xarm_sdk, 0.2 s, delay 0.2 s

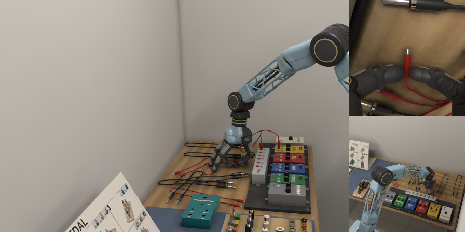R 751 -169 9, 9 5 -99, 82 56 10, 6, tips 0 -16 158, 30 96 176, 0 13 160, -30 95 176. Base. Camera 241 1500 722, 41 -87 -27, -91 -41 -5
arm.set_servo_cartesian([751.5, -169.5, 9.3, 174.0, 0.5, 124.2])
arm.set_gripper_position(36)
arm.move_thumb(0.0, -16.2, 158.3)
arm.move_index(30.3, 95.6, 176.1)
arm.move_middle(0.0, 13.4, 160.5)
arm.move_ring(-30.3, 95.1, 176.1)
base.move(0.0, 0.0, 0.0)

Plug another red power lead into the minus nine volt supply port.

arm.set_servo_cartesian([752.6, -170.4, 8.2, 175.4, 0.8, 123.7])
arm.set_gripper_position(0)
arm.move_thumb(0.0, -11.2, 158.3)
arm.move_index(30.3, 124.4, 157.2)
arm.move_middle(0.0, 8.4, 160.5)
arm.move_ring(-30.3, 125.1, 157.1)
